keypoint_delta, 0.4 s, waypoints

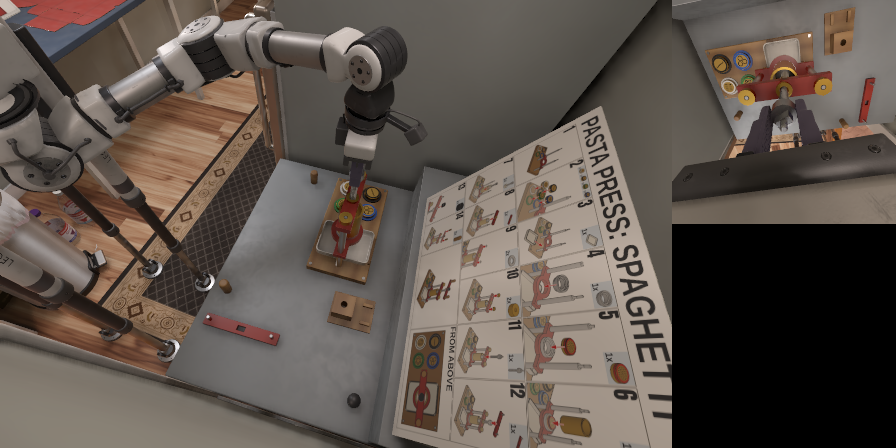R 67 448 409, 0 100 1, -19 1 -98, 29. Camera 753, 5 84 54, 100 -6 0

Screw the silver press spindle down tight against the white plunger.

R500501499504500514496501485
